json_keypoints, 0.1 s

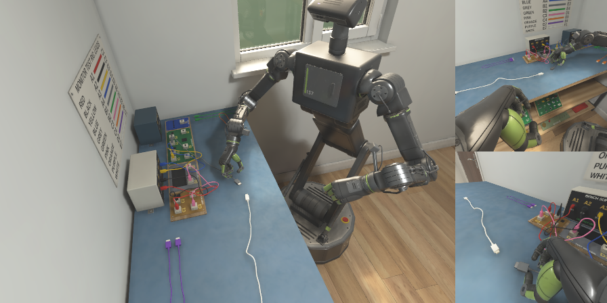R 480 -134 25, 5 53 -85, 99 -11 -1, 15, tips 18 26 106, 18 68 108, 7 43 74, -10 40 66, -21 39 59. L 362 259 136, -29 -41 -86, -82 57 0, 15, tips 17 -26 107, 17 -68 108, 7 -44 74, -10 -40 66, -21 -39 60. Base. Camera 1031 528 898, -47 -60 -65, -74 67 -9
{"right": {"points": [473.7, -197.1, 127.1, 462.7, -131.8, 25.5, 497.2, -135.6, 25.3], "thumb": [17.6, 26.0, 106.2], "index": [17.6, 68.0, 107.7], "middle": [6.6, 43.5, 74.1], "ring": [-9.7, 40.3, 66.2], "little": [-21.5, 38.8, 59.3]}, "left": {"points": [396.1, 309.1, 240.1, 347.1, 269.3, 136.4, 376.1, 249.3, 136.4], "thumb": [17.2, -25.7, 106.7], "index": [17.3, -68.0, 108.0], "middle": [6.5, -43.9, 74.1], "ring": [-10.1, -40.1, 66.2], "little": [-21.5, -38.7, 59.9]}, "base": [0.0, 0.0, 0.000]}

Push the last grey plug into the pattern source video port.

{"right": {"points": [483.4, -179.5, 107.9, 470.3, -114.7, 6.2, 505.1, -117.3, 6.1], "thumb": [17.5, 25.8, 106.2], "middle": [6.6, 43.4, 73.7], "ring": [-9.8, 40.3, 65.5], "little": [-21.3, 38.8, 59.2]}, "left": {"points": [396.3, 309.5, 239.8, 347.3, 269.8, 136.2, 376.6, 249.5, 136.3], "thumb": [17.3, -25.4, 106.9], "index": [17.8, -68.2, 107.8], "middle": [6.5, -44.1, 73.5], "ring": [-10.1, -40.2, 66.1], "little": [-21.2, -38.7, 60.0]}, "base": [0.0, -0.1, 0.000]}
